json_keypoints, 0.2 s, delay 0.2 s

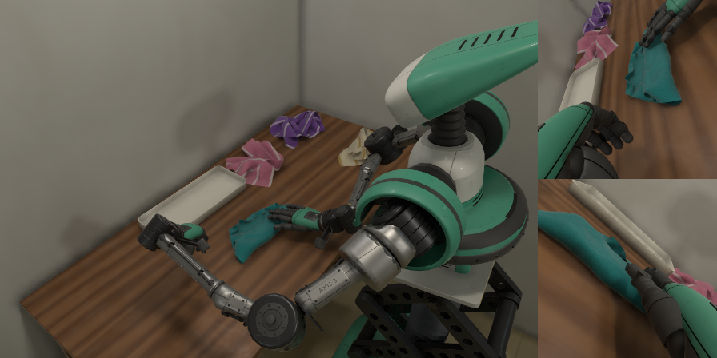R 394 52 769, 30 -3 -95, 95 -2 31, 30, tips 56 104 74, 27 143 97, 5 154 102, -17 142 102, -40 123 85. L 526 332 869, 2 -1 -100, -25 97 -1, 51, tips 14 -14 124, 20 -79 126, 4 -80 125, -13 -80 122, -28 -82 109. Base. Camera -70 814 1708, 46 -63 -62, -83 -56 -4
{"right": {"points": [357.0, 55.4, 883.0, 369.9, 52.6, 761.1, 417.2, 51.4, 776.3], "thumb": [56.2, 103.5, 74.4], "index": [26.9, 142.9, 96.9], "middle": [4.7, 153.5, 102.3], "ring": [-17.4, 141.6, 101.7], "little": [-40.3, 122.7, 85.2]}, "left": {"points": [523.2, 332.6, 989.3, 516.7, 366.3, 869.0, 534.7, 297.7, 869.7], "thumb": [14.4, -13.6, 124.2], "index": [20.4, -79.4, 125.6], "middle": [3.8, -79.8, 125.2], "ring": [-12.7, -80.1, 122.0], "little": [-27.6, -81.9, 109.1]}, "base": [0.0, 0.0, 0.000]}

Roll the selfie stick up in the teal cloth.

{"right": {"points": [356.8, 55.3, 872.8, 369.9, 52.5, 751.0, 416.8, 51.3, 766.1], "thumb": [57.1, 103.6, 74.7], "index": [26.9, 142.7, 97.2], "middle": [4.6, 153.3, 101.4], "ring": [-17.6, 145.3, 95.7]}, "left": {"points": [523.3, 332.5, 989.2, 516.7, 366.3, 868.9, 534.7, 297.6, 869.6], "thumb": [14.3, -12.9, 124.1], "index": [21.2, -79.7, 125.2], "middle": [4.2, -79.9, 125.5], "ring": [-12.8, -80.3, 122.0], "little": [-27.2, -81.5, 108.9]}, "base": [-0.1, 0.0, 0.000]}
